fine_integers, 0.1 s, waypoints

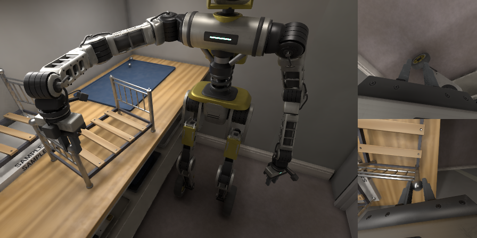R 566 -302 994, 0 0 -100, -15 99 0, 25. L 49 350 513, 0 0 -100, 71 -71 0, 30. Base. Camera 827 150 1430, -73 -31 -62, -39 92 0
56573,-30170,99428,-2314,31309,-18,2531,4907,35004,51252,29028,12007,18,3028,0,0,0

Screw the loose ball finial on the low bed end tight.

56573,-30211,99418,8465,30234,-14,1552,4937,34987,51252,29099,11846,-14,3028,-62,1,0
